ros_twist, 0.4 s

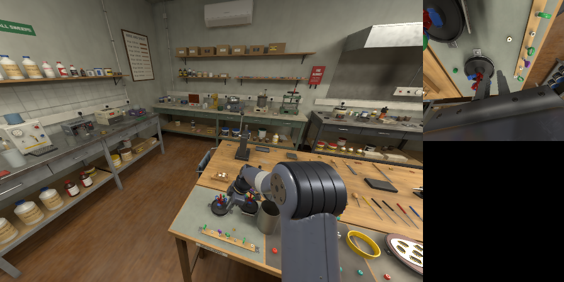R 517 197 103, -2 33 -94, -99 -15 -4, 18. Base. Camera 30 174 709, 87 20 -46, 23 -97 0

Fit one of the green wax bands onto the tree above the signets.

twist: {linear: {x: -0.142, y: -0.040, z: -0.030}, angular: {x: 0.26, y: 0.01, z: -0.62}}
gripper: {position: 0.017}
cmd_vel: {linear: {x: 0.000, y: 0.000}, angular: {z: 0.000}}
